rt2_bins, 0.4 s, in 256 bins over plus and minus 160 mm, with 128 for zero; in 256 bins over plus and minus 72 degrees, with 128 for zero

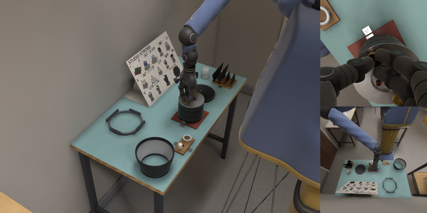R 574 -287 925, -1 0 -100, 82 -57 -1, 0, tips 0 -11 176, 15 11 178, -15 10 178. Base. Camera -36 996 2070, 40 -65 -65, -85 -52 0

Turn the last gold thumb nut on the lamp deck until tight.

0 129 128 127 128 128 56 255 128 129 128 128 128 128 128 127 127 128 128 128
